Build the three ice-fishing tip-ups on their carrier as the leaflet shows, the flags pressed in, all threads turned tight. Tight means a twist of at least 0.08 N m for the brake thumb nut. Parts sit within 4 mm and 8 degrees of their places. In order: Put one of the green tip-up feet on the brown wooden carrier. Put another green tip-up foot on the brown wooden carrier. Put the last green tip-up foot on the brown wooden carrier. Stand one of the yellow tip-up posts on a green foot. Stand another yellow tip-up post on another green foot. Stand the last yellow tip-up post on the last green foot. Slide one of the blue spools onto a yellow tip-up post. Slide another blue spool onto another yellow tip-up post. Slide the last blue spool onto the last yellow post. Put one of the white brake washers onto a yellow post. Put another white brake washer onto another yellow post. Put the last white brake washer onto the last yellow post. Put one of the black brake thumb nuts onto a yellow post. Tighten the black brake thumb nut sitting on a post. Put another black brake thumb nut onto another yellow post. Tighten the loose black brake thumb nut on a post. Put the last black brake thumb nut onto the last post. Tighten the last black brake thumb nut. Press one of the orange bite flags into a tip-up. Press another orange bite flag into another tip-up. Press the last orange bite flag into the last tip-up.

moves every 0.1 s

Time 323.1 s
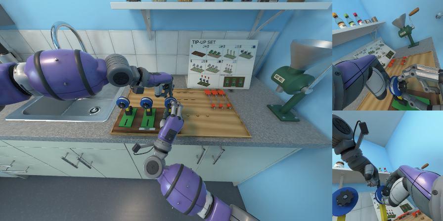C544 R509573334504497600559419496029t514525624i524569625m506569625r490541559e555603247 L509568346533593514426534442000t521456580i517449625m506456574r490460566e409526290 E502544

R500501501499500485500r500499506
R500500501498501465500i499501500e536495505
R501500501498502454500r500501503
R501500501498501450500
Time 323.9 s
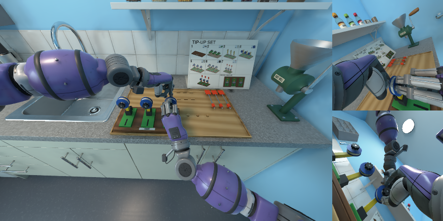C544 R509573335505498600449414501031t515524624i523570625m506570625r490540566e585596248 L509568346533593514426535442000t521456580i517449625m506456574r490460566e409526290 E502544

R501500501499501454500e532479506
R500500500499500456500e531473517
R500499501498501456500
R499500501498501455500e526457539
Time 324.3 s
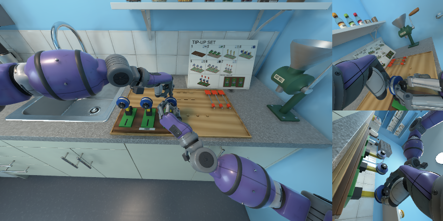C544 R509573335505497600407464503031t515524624i523570625m506570625r490540566e597585254 L509568346533593514426534442000t521456580i517449625m506456574r490460566e409526290 E502544

R500501501498501452500t500504500i500496500m500495500
R501503501497502452500
R501502501497502450500t500504500i500496500m500495500e497450547
R500501501497501450500t500503500i500496500m500496500
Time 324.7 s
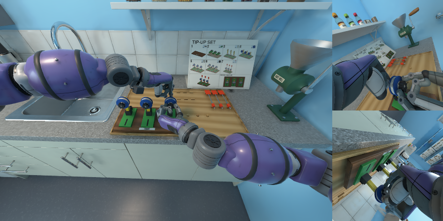C544 R509573334505496600403524506024t515527624i523567625m506565625r490540566e602565273 L509568346533593514426534442000t521456580i517450625m506456574r490460566e409526290 E502544

R500500501497501459500t500499500i500496500
R499501501498500479500t500502499i500501500m500499499
R500501501499500506500t500507498i500500499m500498498r500500498
R500500501501500533500t500510498i500498499m500498499r500500497
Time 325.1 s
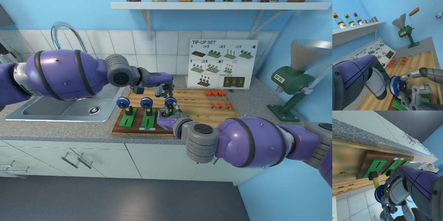C544 R509573335504497600421561505021t515528624i523565625m506563625r490540566e598557281 L509568346533593514426534442000t521456580i517450625m506456574r490460566e410526290 E502544

R500500501502499550500t501508498m500497499r500500497e518541457
R500500501502498556500t501507499r500500497
R500500501503497555500m500496499r500500497 Li499496501
R500500500503498549500r500500497e483556448
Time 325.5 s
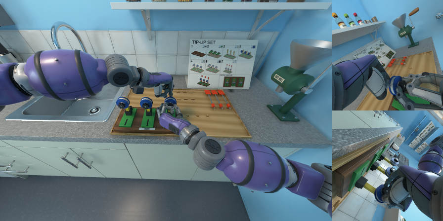C544 R509573335505498600401490505020t515529624i524564625m506563625r490540561e601577261 L509568346533593514426534442000t521456580i517449625m506456574r490460566e409526290 E502544

R500501500503498545500m500497499r500501497e473549454
R500502501502499543500e469539465 Li499496501
R500502500502499542500t501507498r500501497
R500501500502499543500e472518493 Li499497500
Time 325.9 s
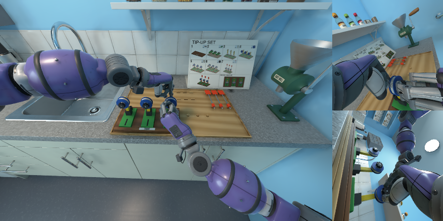C544 R510573335505498600427432502020t515529624i524564625m507564625r490541558e589594246 L509568346533593514426534442000t521456580i517448626m506456574r490460566e409526290 E502544

R499501501503498548500 Li500498500
R499501501503498554500r500501499
R499500500502498555500
R499500500502499557500t501504499m500498499 Li499496501
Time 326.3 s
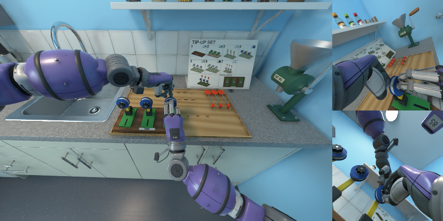C544 R509573335503498600495400498020t515529624i524564625m507563625r490542556e573601247 L509568346533593514426534442000t521456580i517450625m506456574r490460566e409526290 E502544

R500500501502499556500t500502500i500499500m500499500
R500500500502499551500t501500500i500501500m500501500r500499501
R500501500501500530500t501499500i500502500m500502500 Li499497500
Rt501499500i500503500m500502500 Li500498500
